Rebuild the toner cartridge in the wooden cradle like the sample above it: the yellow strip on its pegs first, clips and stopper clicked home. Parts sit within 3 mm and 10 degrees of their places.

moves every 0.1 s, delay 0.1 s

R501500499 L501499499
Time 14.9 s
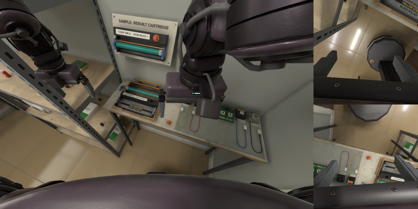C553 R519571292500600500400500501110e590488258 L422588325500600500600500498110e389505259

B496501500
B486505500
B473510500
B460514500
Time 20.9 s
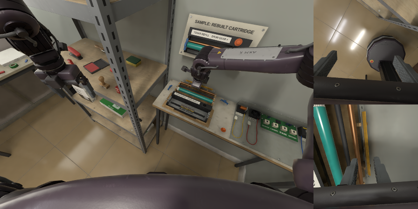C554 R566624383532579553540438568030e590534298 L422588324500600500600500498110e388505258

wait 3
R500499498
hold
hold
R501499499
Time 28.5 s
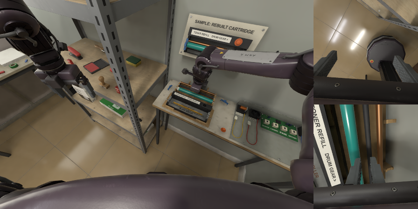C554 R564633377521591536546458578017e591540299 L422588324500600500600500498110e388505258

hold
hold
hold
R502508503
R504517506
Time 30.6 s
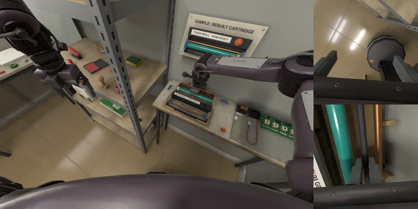C554 R565639380521591536546458578011e589542300 L422588324500600499600500498110e388505258

R483485468499500500500
R478494458498500501500
R476497456
R475499456498500501500
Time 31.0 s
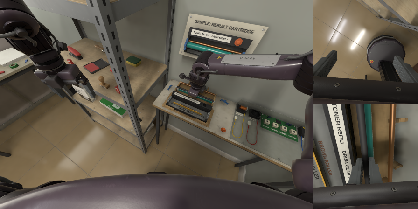C553 R556635364520591535546460579011e594538297 L422588324500600500600500498110e388505258

R475500456
R479504463498500501500
R487512475
R493514486
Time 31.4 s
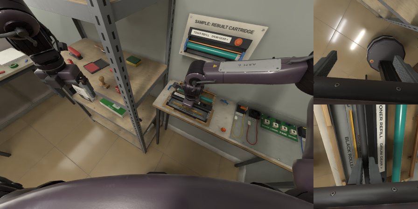C553 R547637349519592533547462580011e593539298 L422588325500600500600500498110e389505259

R496510493
R499504497
hold
hold
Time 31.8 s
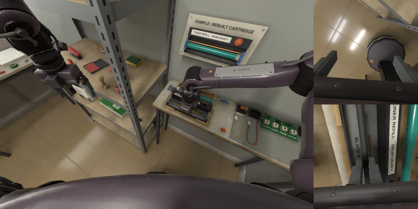C554 R546640347519593533547462580011e592541299 L422588325500600500600500498110e389505258

hold
hold
R501502499
R501505498
R501508498e497502502
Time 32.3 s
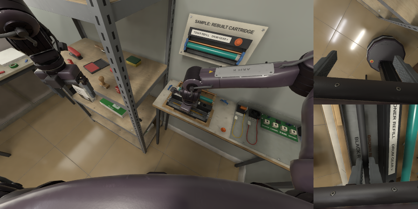C553 R546641347519593533547462580011e592541299 L422588325500600500600500498110e389505258

R501511499
R500511499
R500509499
R500505499
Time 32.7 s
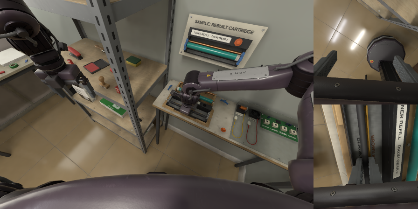C553 R546646347519593533547462580011e591543300 L422588325500600500600500498110e389505258

hold
hold
R501499499500500500510
R501499499500500500506
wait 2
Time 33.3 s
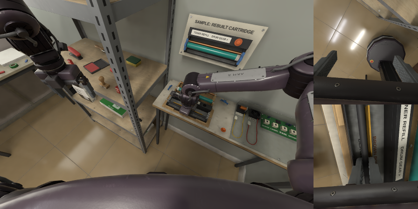C553 R546647347519593533547462580011e591544300 L422588325500600500600500498110e389505258

hold
hold
R500497498
R498487495
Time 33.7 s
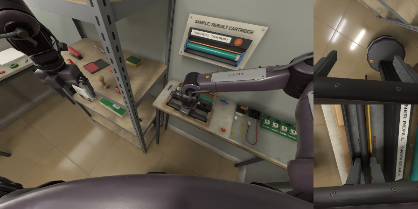C553 R546647347519593533547462580017e591543300 L422588325500600500600500498110e389505258

R497476494
R504476506502500499500
R514481522504500498500
R521488533505500497500
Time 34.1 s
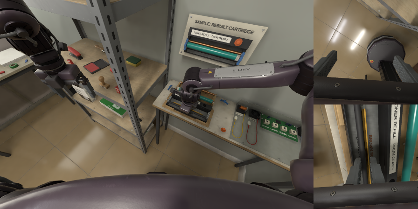C553 R547638349520592535546460579017e593539298 L422588325500600500600500498110e389505259

R524494539506500496500
R525497541507500496500
R525497541506500497500
R524497539506500497500e495500502
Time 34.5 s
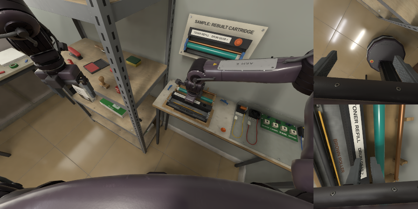C554 R557635366525587542544451575017e593540298 L422588325500600500600500498110e388505258

R522496536506499497500
R517496528505499497500
R512498518503500498500
R507499509
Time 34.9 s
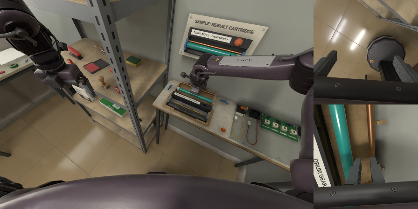C554 R566634381529583549541444572017e590540299 L422588324500600500600500498110e388505258

R502499502501500500500
hold
hold
R503507504501500500506
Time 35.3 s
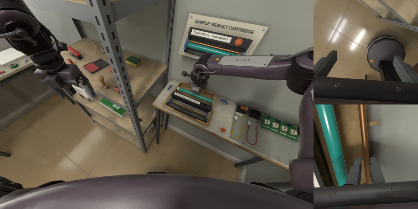C554 R567634383529582549541443571017e590540300 L422588324500600500600500498110e388505258

R506514509501501501500
R506516509
R505513507e496514503
R504510505e498516503
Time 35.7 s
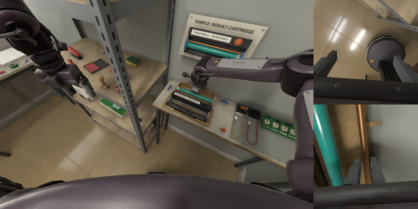C554 R569640386529582550542443570023e589545301 L422588324500600500600500498110e388505258

R504506503e499512501
R502503500
hold
hold
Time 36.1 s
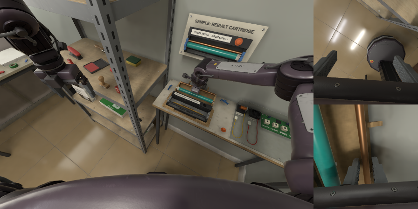C554 R570642388529582550542443570023e589547301 L422588324500600500600500498110e388505258

hold
R500499499500500500486
hold
hold
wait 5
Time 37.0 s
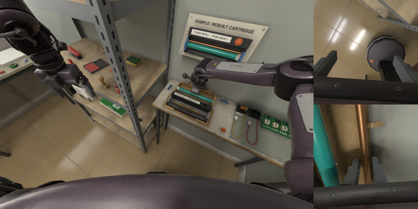C554 R570642388529582550542443570016e589547301 L422588324500600500600500498110e388505258

hold
hold
R500492497
R498478493499500500500
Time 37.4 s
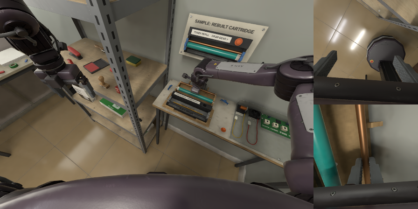C554 R570641388529582550542443570013e589547301 L422588324500600500600500498110e388505258

R491474483494500503500
R482483468486500508500
R477493458480500512500
R475498455477500513500
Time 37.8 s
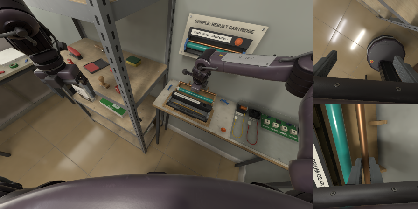C553 R563634376519592534547461579013e593542299 L422588324500600500600500498110e389505258

R475500455476500514500
R474500454476499514500e494497503
R478504460479499512500e492497504
R485512473486500508500e490504506
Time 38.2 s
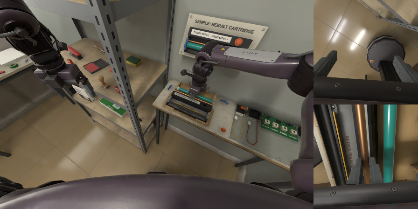C554 R552635357500600501550499587013e592541299 L422588324500600500600500498110e388505258

R492515484492500504500e493510505
R496510492496500502500e494508504
R499504496
hold
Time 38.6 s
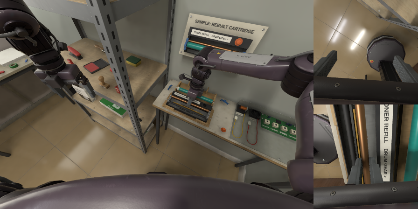C554 R549640353496600493550509586013e590543300 L422588324500600500600500498110e388505258

hold
hold
hold
R500502499500500501500
R500505499501500502500
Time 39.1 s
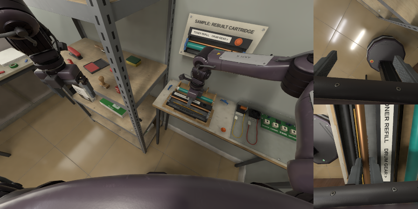C554 R550640353496600493550508586013e591543300 L422588324500600500600500498110e389505258

R501508499
R501510499
R501511498
R500509499
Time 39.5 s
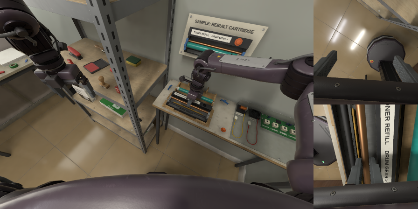C553 R550644353494600493550509586013e591546300 L422588324500600500600500498110e388505258

R500504499
hold
hold
R501500499500500500510
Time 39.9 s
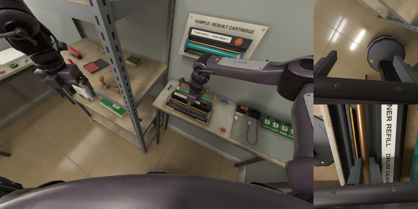C554 R550646353494600494550508586013e591546300 L422588324500600500600500498110e389505258

R500500499500500500505
hold
hold
hold
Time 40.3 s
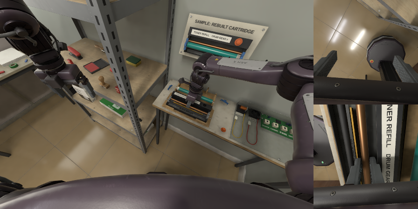C554 R549646353495600493550509586023e591547300 L422588324500600500600500498110e389505258

R501499499
hold
hold
R501493499
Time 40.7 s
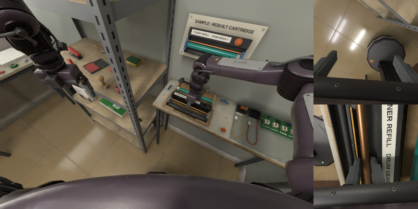C554 R550646353494600493550509586018e591547300 L422588324500600500600500498110e388505258

R502482500
R504475505503500498500
R509473513509500495500
R513475521514500492500
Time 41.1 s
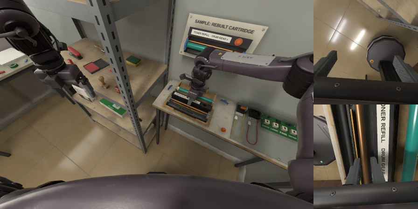C554 R552637356498600500550501587018e593541299 L422588324500600500600500498110e389505258

R517480527518501489500
R516485527518501489500
R513488522515500490500
R509492514510500493500
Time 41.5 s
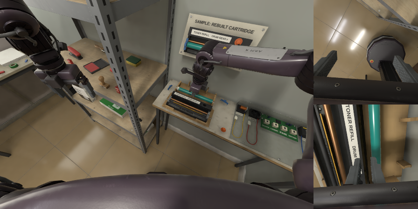C553 R558629368514596524548472583018e593537297 L422588325500600500600500498110e388505258

R504496505
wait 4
R500500498
hold
R500500499501500500500
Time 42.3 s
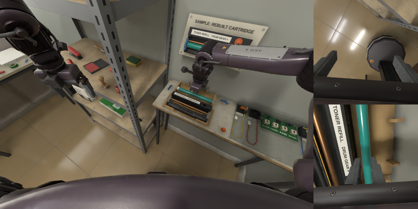C554 R559629369516595528548468582018e593537297 L422588324500600500600500498110e389505258

R501500499
hold
hold
R501504500500500500516
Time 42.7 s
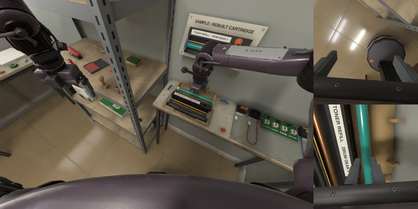C554 R559629369516594528548467581018e593537297 L422588324500600500600500498110e388505258

R502508502
R503512503
R503514504
R503516503
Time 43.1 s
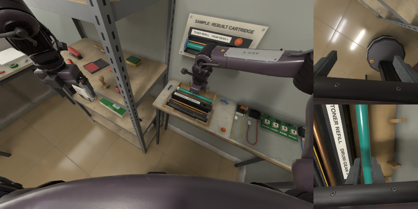C554 R560633371516595528548467582023e592540298 L422588325500600500600500498110e389505258

R503516503
R503514503
R503511502
R502509502
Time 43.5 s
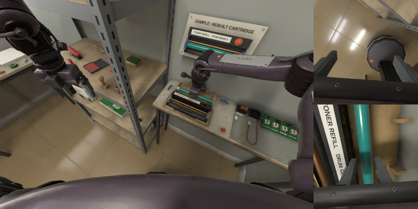C554 R561640373516595528548467582034e591543300 L422588324500600500600500498110e388505258

R502508501
hold
R501500500
hold
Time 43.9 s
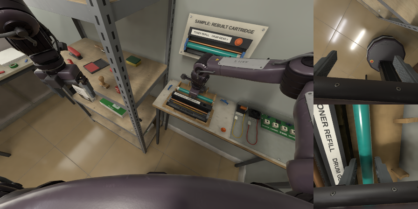C554 R562643373516595528548467582034e590544300 L422588324500600500600500498110e388505258

hold
R500499498500500500485
hold
R501499499
hold
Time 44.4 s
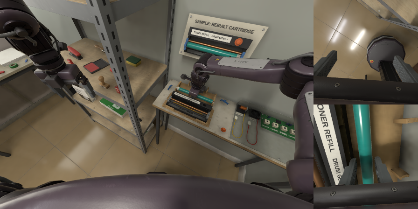C554 R562643373516595528548467582034e590544300 L422588324500600500600500498110e388505258

hold
hold
R500497498
R499486496500501501495
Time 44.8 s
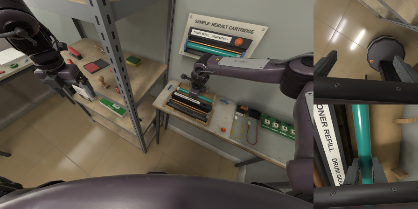C554 R562643373516595528548467582023e591544300 L422588324500600500600500498110e388505258

R496474492500505502500
R490477482501518506500
R486487474502532510500e505498497
R486495473503538511500
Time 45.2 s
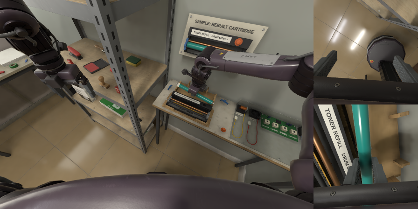C553 R558635367515595526571471565023e594541298 L422588324500600500600500498110e388505258

R487498476503539511500
R489500479502540511500
R491499483502540511500e501506500
R493498486502541510500e498499501
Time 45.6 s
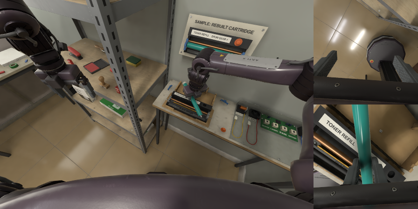C554 R552634358513597521598484511023e596544297 L422588324500600500600500498110e388505258

R494498488501541510500e495492502
R494499489501540510500e497494501
R495499490501540509500e496497502
R497499491501541508500e496497502
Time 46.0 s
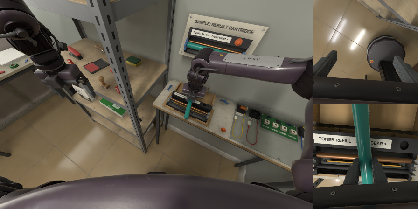C553 R549634353510598515583500444023e595542297 L422588324500600500600500498110e389505258

R498499493501541507500e497501502
R498500494500541507500e494496503
R498501495500541507500e494491502
R498500496500541506500e496498502
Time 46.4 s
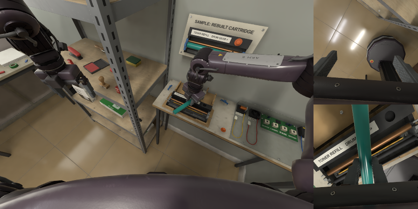C554 R548634351507599510533507406023e594539297 L422588325500600500600500498110e389505258

R499500496499541506500e496499502
R500501497499541506500e497501502
R500502498499540505500
R500506497499533504500
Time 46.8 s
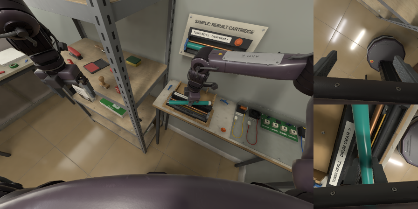C553 R548635350504600505479506402023e594541298 L422588325500600500600500498110e389505258

R500508498499525503500
R500507498499518502500
R500505498500512501500
R501502499
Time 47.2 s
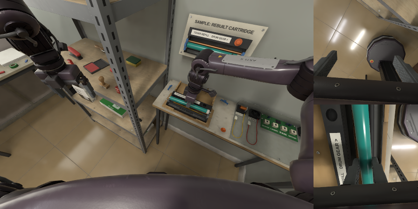C554 R548638350502600503451504413023e595544298 L422588324500600500600500498110e388505258

R501500499500501500500
hold
hold
R500501499
R500504500501500501500
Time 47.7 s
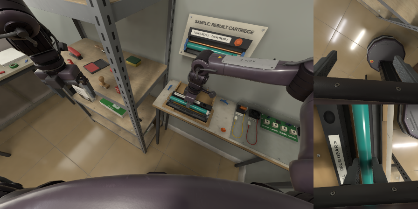C554 R548639350502600503450503414023e595545298 L422588324500600500600500498110e388505258

R500507499
R501508499
R501508499500500500500
R500507499
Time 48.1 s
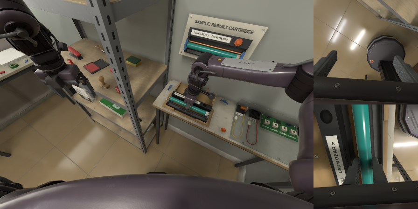C553 R548642350501600503450504414023e595547298 L422588324500600500600500498110e388505258

R500504499
hold
hold
R501500499500500500510
R501500499500500500505
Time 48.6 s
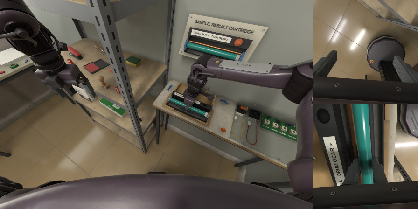C553 R548644350502600503450504414023e594547298 L422588325500600500600500498110e388505258

hold
hold
R501497499
R500483499e498488500
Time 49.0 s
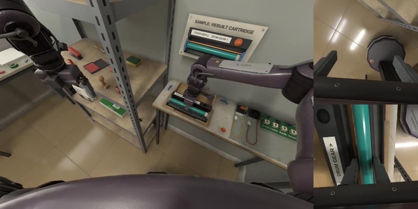C554 R548644350502600503450504414028e594547298 L422588325500600500600500498110e388505258

R497471501501497499500e496478500
R490473514503484497500e481476507
R483482529506471494500e466480514
R478491539507464491500e459490516
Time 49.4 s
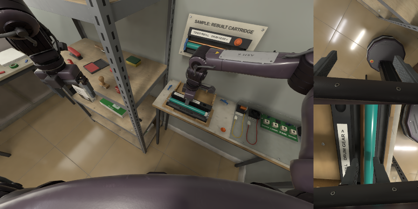C553 R543633357505599509472510405028e587537301 L422588325500600500600500498110e388505259

R476498542507461490500e457500516
R475502543507460489500
R476504542507460488500
R477507542507461486500
